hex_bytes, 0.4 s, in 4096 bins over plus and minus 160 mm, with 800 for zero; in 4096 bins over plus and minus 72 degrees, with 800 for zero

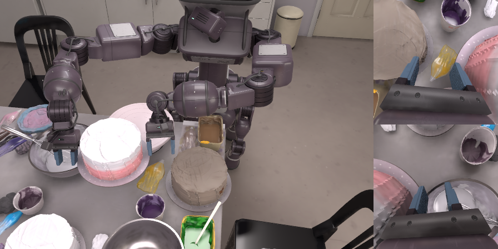R -402 841 686, -1 91 -42, -100 -2 -2, 39. L -84 845 733, 6 80 -60, -100 3 -7, 68. Camera 976, 0 70 72, 100 0 0

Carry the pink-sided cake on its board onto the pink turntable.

6F979F7838008008008E97177957578097FE8033F0
